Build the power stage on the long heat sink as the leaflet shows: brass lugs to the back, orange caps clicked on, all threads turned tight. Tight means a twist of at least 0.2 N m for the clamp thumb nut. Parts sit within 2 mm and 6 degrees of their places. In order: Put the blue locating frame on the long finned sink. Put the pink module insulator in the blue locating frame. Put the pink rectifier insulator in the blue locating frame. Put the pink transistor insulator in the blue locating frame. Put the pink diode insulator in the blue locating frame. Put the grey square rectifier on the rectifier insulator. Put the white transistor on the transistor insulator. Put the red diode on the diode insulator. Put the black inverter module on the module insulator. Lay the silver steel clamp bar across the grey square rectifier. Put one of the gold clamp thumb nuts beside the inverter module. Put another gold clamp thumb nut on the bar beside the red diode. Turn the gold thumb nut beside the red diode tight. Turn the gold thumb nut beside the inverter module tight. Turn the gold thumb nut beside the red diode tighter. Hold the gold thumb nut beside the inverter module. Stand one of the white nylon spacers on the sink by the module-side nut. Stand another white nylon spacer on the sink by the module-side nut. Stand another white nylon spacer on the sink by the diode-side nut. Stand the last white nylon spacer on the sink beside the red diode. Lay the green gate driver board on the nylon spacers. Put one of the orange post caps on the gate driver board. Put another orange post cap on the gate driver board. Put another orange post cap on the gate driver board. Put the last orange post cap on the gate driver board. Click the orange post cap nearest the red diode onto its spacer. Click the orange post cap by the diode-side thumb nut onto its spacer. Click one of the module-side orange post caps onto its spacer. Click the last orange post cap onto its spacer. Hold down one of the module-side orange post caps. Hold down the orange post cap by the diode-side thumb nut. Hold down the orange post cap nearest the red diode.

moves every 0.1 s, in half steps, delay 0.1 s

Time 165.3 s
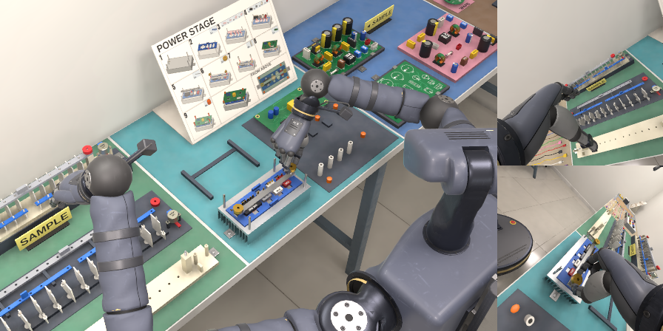C548 R529811527500600500441500419010t515530624i515566625m506545563r490543556l478542551e617774537 L427746439500600500578500437096t515512623i521394624m504394625r487393622l472396602e462745361

R500504500
R500508500
R500510500
R500510500
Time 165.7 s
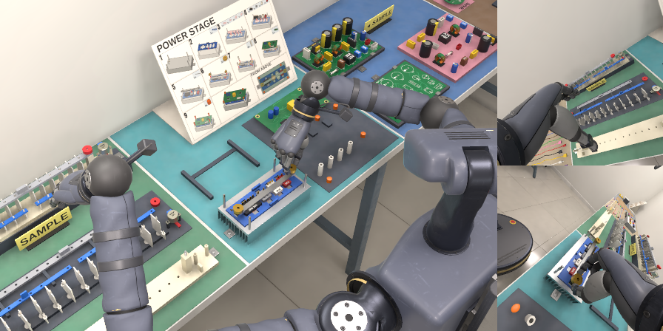C548 R529812527500600500441500419010t515530624i515566625m506545563r490543556l478542551e617774537 L427746439500600500578500437096t515512623i521394624m504394625r487393622l472396602e462745361

hold
hold
hold
R500502500500536500500
